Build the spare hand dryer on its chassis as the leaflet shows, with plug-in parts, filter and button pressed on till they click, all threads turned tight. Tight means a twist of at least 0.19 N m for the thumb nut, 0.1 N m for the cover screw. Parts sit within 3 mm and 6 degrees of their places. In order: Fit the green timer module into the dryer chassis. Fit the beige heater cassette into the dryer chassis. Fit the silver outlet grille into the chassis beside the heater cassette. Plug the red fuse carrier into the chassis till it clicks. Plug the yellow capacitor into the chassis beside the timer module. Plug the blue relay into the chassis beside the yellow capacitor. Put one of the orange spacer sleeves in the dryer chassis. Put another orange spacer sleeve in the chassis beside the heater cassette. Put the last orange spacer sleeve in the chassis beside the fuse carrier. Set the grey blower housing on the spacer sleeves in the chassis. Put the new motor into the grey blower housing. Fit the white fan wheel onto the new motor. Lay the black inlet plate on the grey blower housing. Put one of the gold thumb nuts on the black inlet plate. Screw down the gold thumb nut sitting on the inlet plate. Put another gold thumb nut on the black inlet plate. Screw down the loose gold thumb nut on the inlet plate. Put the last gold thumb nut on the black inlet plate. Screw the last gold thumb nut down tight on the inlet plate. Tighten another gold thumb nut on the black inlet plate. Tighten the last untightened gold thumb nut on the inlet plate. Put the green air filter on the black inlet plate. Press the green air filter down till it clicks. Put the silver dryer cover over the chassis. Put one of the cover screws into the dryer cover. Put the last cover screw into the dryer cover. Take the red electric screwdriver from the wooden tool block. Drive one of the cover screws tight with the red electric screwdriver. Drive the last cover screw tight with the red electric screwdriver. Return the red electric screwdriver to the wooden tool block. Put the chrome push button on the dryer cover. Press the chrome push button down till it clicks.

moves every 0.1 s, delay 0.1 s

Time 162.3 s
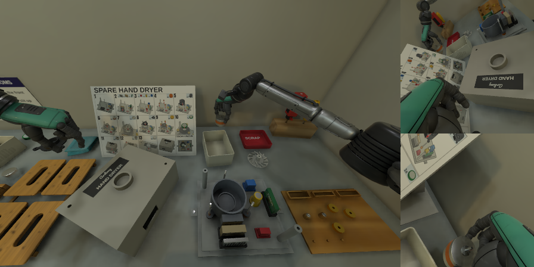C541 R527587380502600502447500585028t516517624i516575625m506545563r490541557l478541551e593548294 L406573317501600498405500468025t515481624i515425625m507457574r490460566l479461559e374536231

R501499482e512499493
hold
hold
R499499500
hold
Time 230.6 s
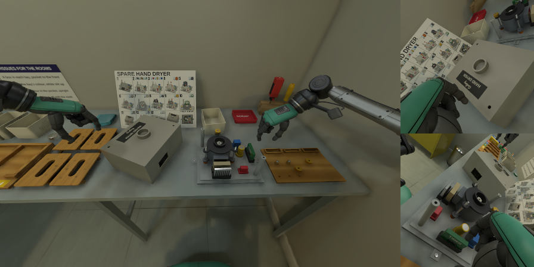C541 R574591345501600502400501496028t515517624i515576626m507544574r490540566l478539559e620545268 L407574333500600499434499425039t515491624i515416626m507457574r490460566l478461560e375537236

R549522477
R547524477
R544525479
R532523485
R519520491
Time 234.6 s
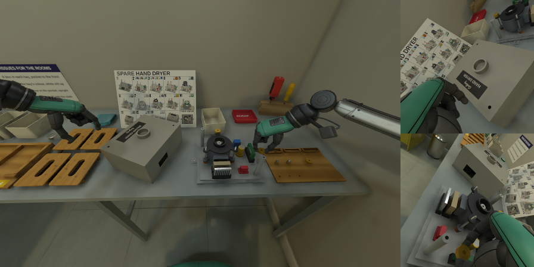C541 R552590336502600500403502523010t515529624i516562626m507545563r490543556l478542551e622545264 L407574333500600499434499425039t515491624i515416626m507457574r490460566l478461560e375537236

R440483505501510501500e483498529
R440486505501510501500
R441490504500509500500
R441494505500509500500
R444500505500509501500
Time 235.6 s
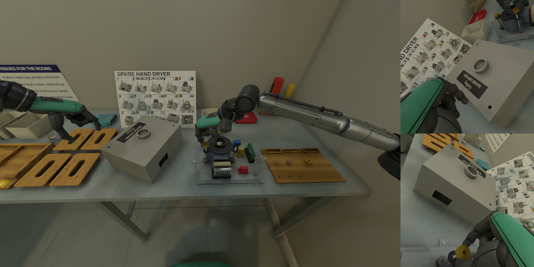C541 R508588340502600501412501547010t515529624i516562626m507545563r490543556l478542551e602546288 L407574333500600499434499425039t515491624i515416626m507457574r490460566l478461560e375537236

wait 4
R501499500
hold
hold
hold
R500499499501500500500
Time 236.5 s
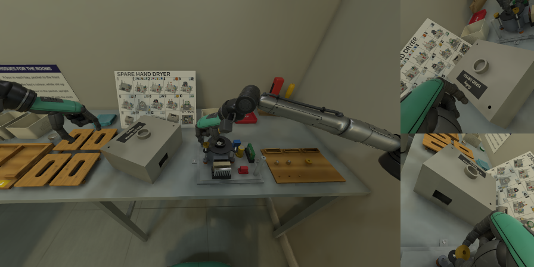C541 R508588340502600501412501547010t515529624i516562626m507545563r490543556l478542551e602546288 L407574333500600499434499425039t515491624i515416626m507457574r490460566l478461560e375537236

R500499500502500501500
R500501500
R500503500
R500504500
R500504500
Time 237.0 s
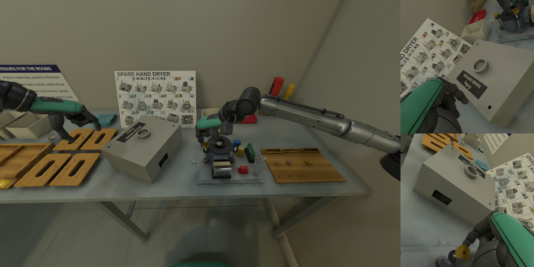C541 R508589340501600502412500547010t515529624i516562626m507545563r490543556l478542551e603547287 L407574333500600499434499425039t515491624i515416626m507457574r490460566l478461560e375537236

R500504500
R500505499
R500505499
R500505500
R500504500
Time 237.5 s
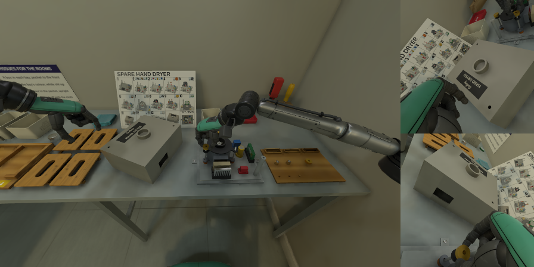C541 R508592340501600502412500547010t515529624i516562626m507545563r490543556l478542551e603548287 L407574333500600499434499425039t515491624i515416626m507457574r490460566l478461560e375537236

R500504500
hold
R500501500
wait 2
R500500499t502513496i502488496
Rt501505499i501496499
R500499500t500499500i500501500
Rt500498500
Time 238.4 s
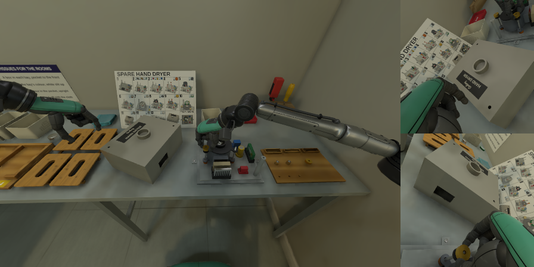C541 R508593340501600502412500547013t515527625i516564626m507545563r490543556l478542551e603549287 L407574333500600499434499425039t515491624i515416626m507457574r490460566l478461560e375537236

Rt500498500i500501500
R501500500t500498500i500502500
R503500504t500496500i500506500m500500502r500499501l500499501
R505501508t500497500m500501504r500499502
R506501510t500499500i499503500m499500506r500498506l501498505
R507501510t500501500m499500506r500499504l501499503
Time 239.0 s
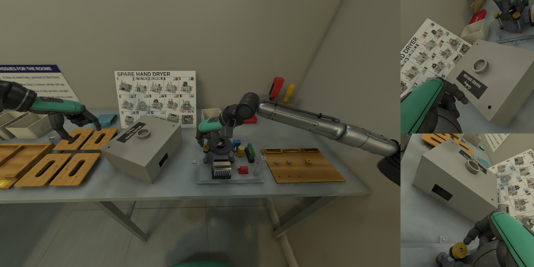C541 R510594343501600502412500547019t515523624i515569626m507545567r490542558l478540553e603549287 L407574333500600499434499425039t515491624i515416626m507457574r490460566l478461560e375537236

R504500506500500499500r500498506l501499506
Rt500501500r500499505
R500500500m500500502l500499504
R500500500i500499499r500500502l500500502
R498500500m500500502r500500501
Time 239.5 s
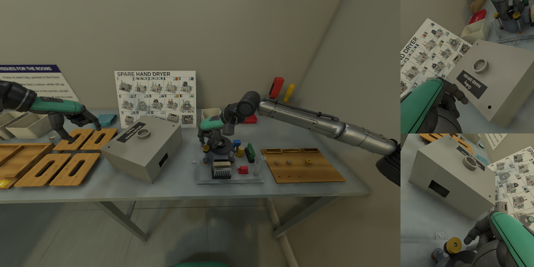C541 R511594345502600502412500547018t515524624i515569626m506545572r490540565l478539559e602549287 L407574333500600499434499425039t515491624i515416626m507457574r490460566l478461560e375537236

R488499500
R478499498m500500501
R479500483m500499501
R487500467e505498497
R502500465499500501500t509508500m500499501
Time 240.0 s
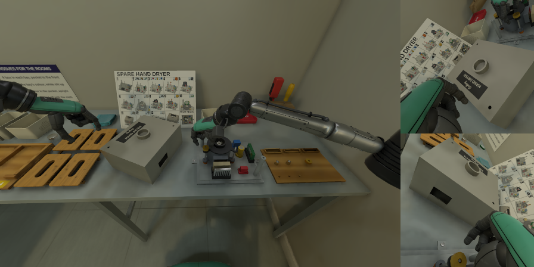C541 R504594340502600502412501547025t506516624i515569625m506544573r490540566l478539560e599549289 L407574333500600499434499425039t515491624i515416626m507457574r490460566l478461560e375537235

R518498478t509510499
R529499502t502503499
R529500523t499500500
R514501535
R503501542i498494500
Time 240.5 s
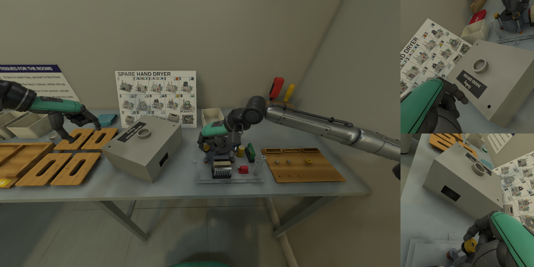C541 R513593338500600502411500545021t516526624i518580626m506543574r490540566l478539560e607548284 L407574333500600499434500425039t515491624i515416626m507457574r490460566l478461560e375537237

R484502522i499489499 L502500503500500500500
R471500499i499497500e481498515
R473498476i499500500 L499499498
R485498463i500501500
R502499464t509504500
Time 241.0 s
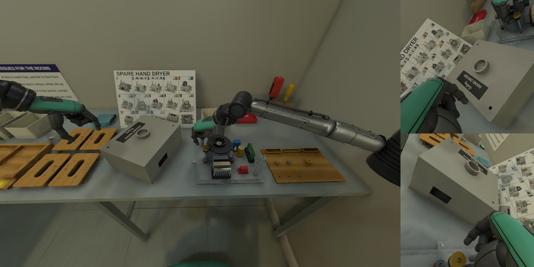C541 R504594341502600502412501547023t504518624i515568626m506543574r490540566l478539560e599548289 L407574333500600499434500425039t515491624i515416626m507457574r490460566l478461560e375537235

R518499478t511509500
R529500503t503503500
R528500523t500501500
R514500534t499499500
R503501541t499499500e484498514
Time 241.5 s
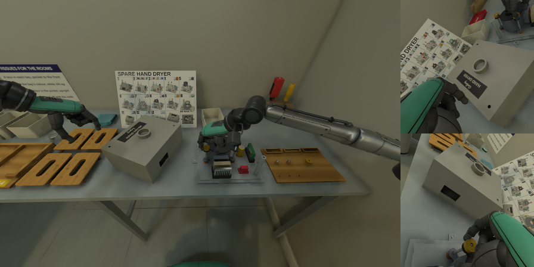C541 R514593341501600502411500546020t516525624i516577626m506543574r490540566l478539560e606548285 L407574333501600499434500425039t515491624i515416626m507457574r490460566l478461560e375537236

R483502521i499489498e480498517
R471500499i500497500
R473499476i500499500
R485498463i500501500
R503499464t509505500
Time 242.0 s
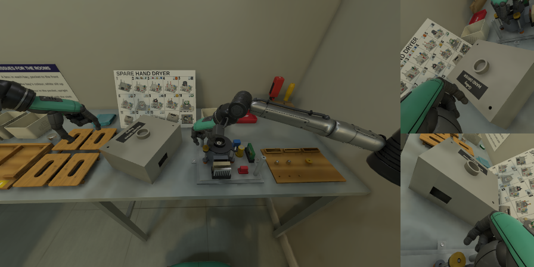C541 R504594341502600502412501547024t505517624i515568625m506543574r490540566l478539560e599548290 L407574333500600499434500425039t515491624i515416626m507457574r490460566l478461560e375537235

R519499478t510510499
R529500503t502503499
R528500523
R514500535t498499500
R503501542e484497514
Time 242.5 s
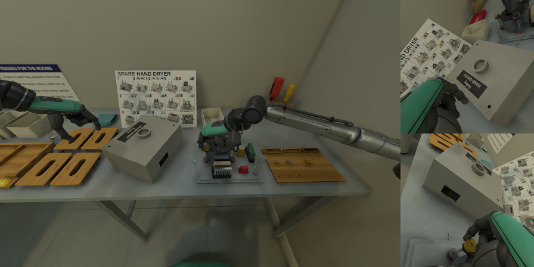C541 R513593338500600502411500545021t516526624i518580626m506543574r490540566l478539560e607548285 L407574333501600499434500425039t515491624i515416626m507457574r490460566l478461560e375537236

R483502521i498489499
R471500499i500497500
R474499476i500499500
R485498463i500501500
R502499464t509504501
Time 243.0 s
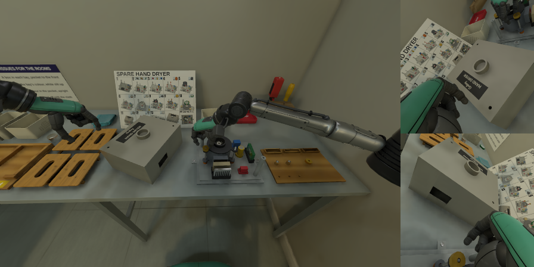C541 R505594341502600502412501547023t505518624i515568625m506543574r490540566l478539560e599548290 L407574333500600499434500425039t515491624i515416626m507457574r490460566l478461560e375537235

R519499478t511509500
R529500503t503503500
R528500523t500501500
R514500535t498500500e494498506
R503501542i498493499e485497514
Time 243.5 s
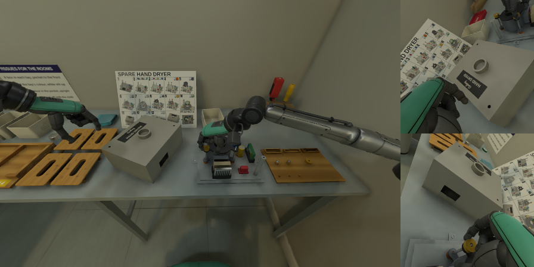C541 R513593339501600502411500546022t516525624i517580627m506543574r490540566l478539560e607548285 L407574333501600499434500425039t515491624i515416626m507457574r490460566l478461560e375537236

R483502521i499490499
R471500498i500497500
R473498476i500499500
R485498463i500501500
R503499464t510504500
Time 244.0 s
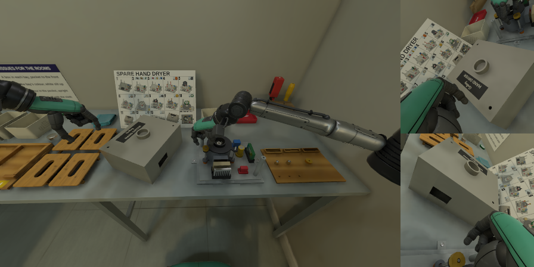C541 R504594341502600502412501547023t504518624i515568626m506543574r490540566l478539560e599548290 L407574333500600499434500425039t515491624i515416626m507457574r490460566l478461560e375537235

R519499477t512509500
R529500502t503503500
R528500523t499500500
R514500535e494497506
R503501542i497493499e483498515
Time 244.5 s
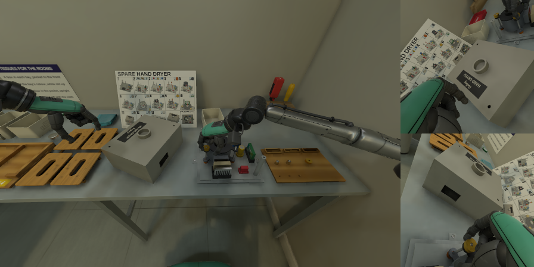C541 R513593338501600502411500545022t516525624i518580627m506543574r490540566l478539560e607548285 L407574333501600499434500425039t515491624i515416626m507457574r490460566l478461560e375537236

R483502522i499488498e479499517
R471500499i500497499
R473498476
R485498463i500501500
R503499464t509504500
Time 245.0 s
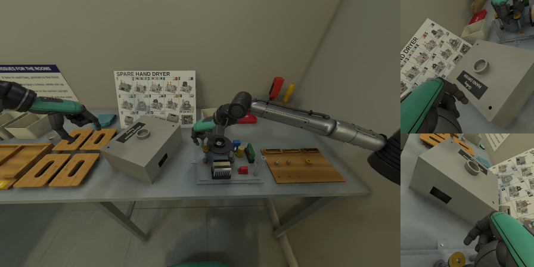C541 R504594338502600502412501547024t507517624i515568625m506543574r490540566l478539560e600547289 L407574333500600499434500425039t515491624i515416626m507457574r490460566l478461560e375537235

R519499478t510509500
R529500503t503503500
R528500523t500501500
R514500535
R503501542e484498515
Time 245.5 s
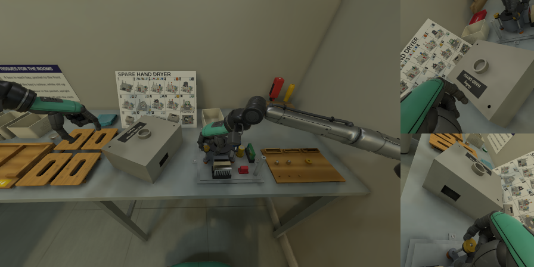C541 R513593338500600502411500545021t516525624i518580626m506543574r490540566l478539560e607548285 L407574333501600499434500425039t515491624i515416626m507457574r490460566l478461560e375537236

R484502522i498489499e480499517
R471500499i500498500e481499515
R473498476
R485498463
R502499464t509504500
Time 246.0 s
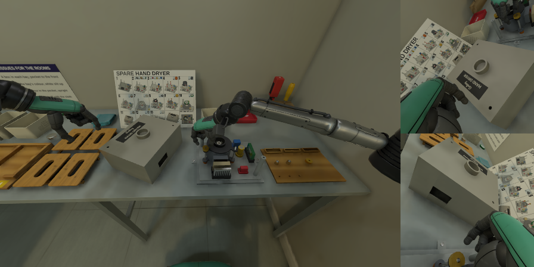C541 R504593338502600502412501547024t507517625i515569625m506543574r490540566l478539560e600547289 L407574333500600499434500425039t515491624i515416626m507457574r490460566l478461560e375537235

R519499478t510509500
R529500503t502502500
R528500522
R511500530
R499501534
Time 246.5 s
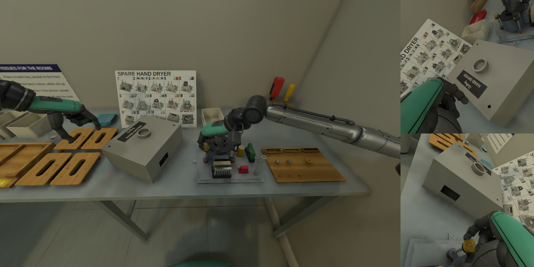C541 R513593340501600502411500546020t516525624i516578626m506543574r490540566l478539560e606547285 L407574333501600499434500425039t515491624i515416626m507457574r490460566l478461560e375537236

R494502519t499500500i498488499
R497500506i499497500
hold
Ri500501500
hold
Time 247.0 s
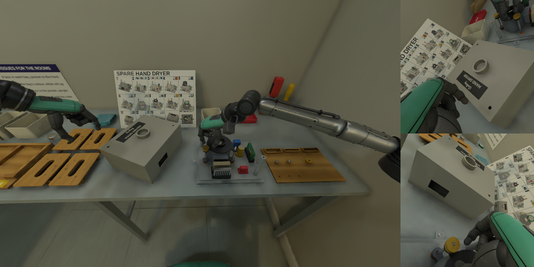C541 R511593345501600502412500547016t515525624i515568626m506543574r490540566l478539560e602547288 L407574333500600499434500425039t515491624i515416626m507457574r490460566l478461560e375537236

hold
hold
R500501500
hold
hold
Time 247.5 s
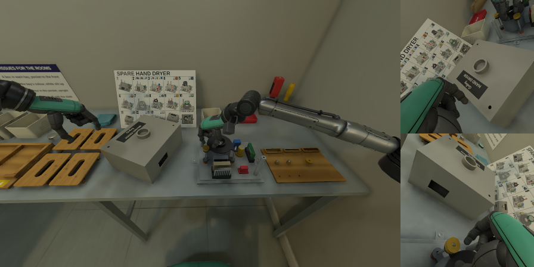C541 R511594345501600502412500547016t515525624i515569625m506543574r490540566l478539560e602547287 L407574333500600499434500425039t515491624i515416626m507457574r490460566l478461560e375537235

hold
R502488500t500495500i500505500e502492500
R507476499500498500500t500492500i500508500e505487498
R526473499500494500500
R545479498500491500500
R557490498500489500500
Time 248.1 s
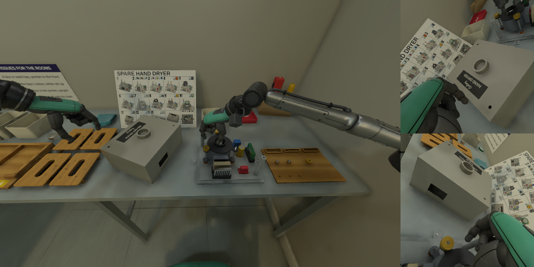C541 R516586344501600502410500543026t515519625i515576626m506543574r490540566l478539560e606544286 L407574333501600499434500425039t515491624i515416626m507457574r490460566l478461560e375537235

R561500498500487500500
R562507498499487500500
R562510498499487500500e517499477
R561513498499487500500
R561514498500487500500
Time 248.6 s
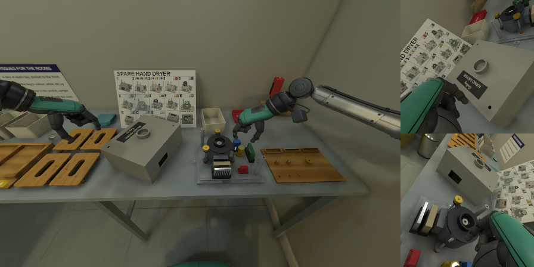C541 R547586343501600501402500522028t515517624i515577626m506543574r490540566l478539560e618544272 L407574333501600499434500425039t515491624i515416626m507457574r490460566l478461560e375537235

R561517498500487499500
R560517498500487499500
R559518498499487499500
R559518498499488499500e500500500 L500500500
R559519498500488500500
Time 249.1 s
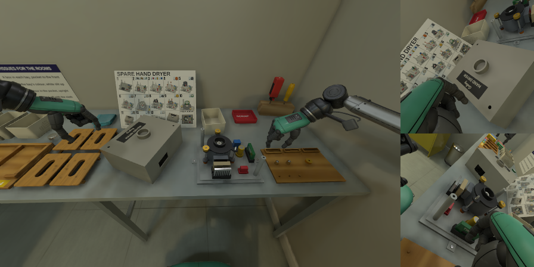C541 R579595342500600501400500498028t515517624i515577626m506543574r490540566l478539560e622546265 L407574333500600499434500425039t515491624i515416626m507457574r490460566l478461560e375537235

R559519498500487500500
R557520498500487499500
R554520499500488498500
R543517499500491499500
R529512499499493499500
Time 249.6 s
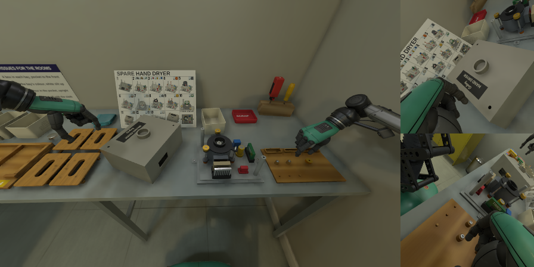C541 R610605341499600501403499476028t515517624i515577626m506543574r490540566l478539560e618548271 L407574333500600499434500425039t515491624i515416626m507457574r490460566l478461560e375537235

R515506499
hold
hold
hold
hold
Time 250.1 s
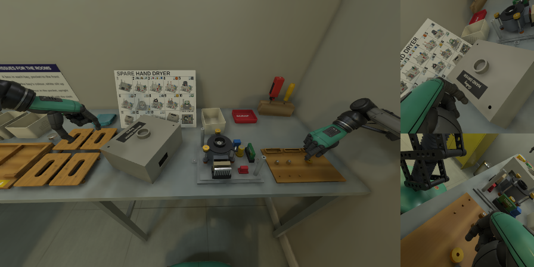C541 R618608341500600500405499470028t515517624i515577626m506543574r490540566l478539560e614549275 L407574333500600499434500425039t515491624i515416626m507457574r490460566l478461560e375537235

hold
R500507500501500500500t500506500i500494500
R499514500
R499515500t500506500i500494500
R499511501t500505500i500494500
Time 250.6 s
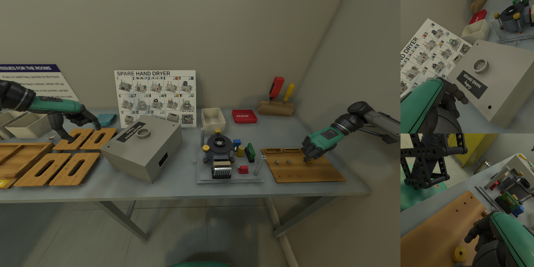C541 R618612341500600500405500470020t515522625i515572626m506543574r490540566l478539560e614550275 L407574333500600499434500425039t515491624i515416626m507457574r490460566l478461560e375537235

R499506500t500504500i500494500
Rt500504500i500494500
Rt500505500i500494500
Rt500505500i500494500
R500500500t500500499
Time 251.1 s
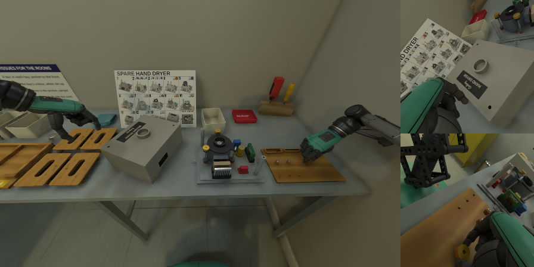C541 R618614341500600500405500470011t515528625i515564626m506543574r490540566l478539560e613551276 L407574333500600499434500425039t515491624i515416626m507457574r490460566l478461560e375537235

Rt500506498i501493498l501500499
Rt501512497i502488496m500500497r500500497l501500497
Rt502518495i503485494
Rm500500497r500500497
Ri502485495m500500497r500500497l501500498
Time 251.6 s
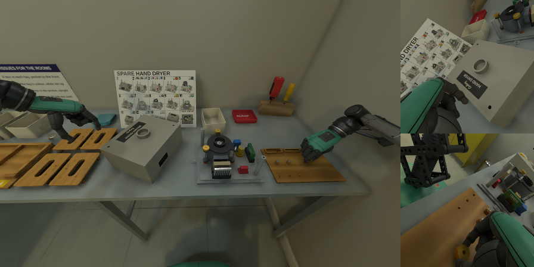C541 R618614341500600500405500470009t515529624i516562625m506543571r490540563l479539557e613551276 L407574333500600499434500425039t515491624i515416626m507457574r490460566l478461560e375537235

Rm500500497l501500498
Rm500500497r500500497l500500498
Rm500500497r500500497l500500498
hold
Rm500500497r500501498l500501498
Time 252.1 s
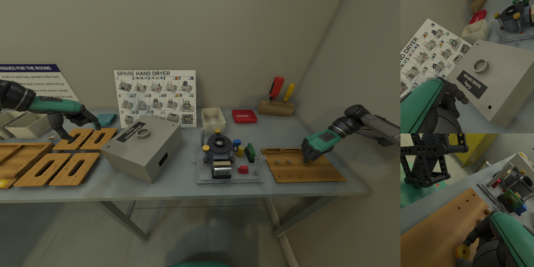C541 R618614341500600500405500470009t515529624i515562625m506544567r490540559l479539554e613551276 L407574333500600499434500425039t515491624i515416626m507457574r490460566l478461560e375537235

hold
R500499500
Rm500501498r500501499l500501499
hold
R500499499
Rr499501499l500501499
hold
R496495500
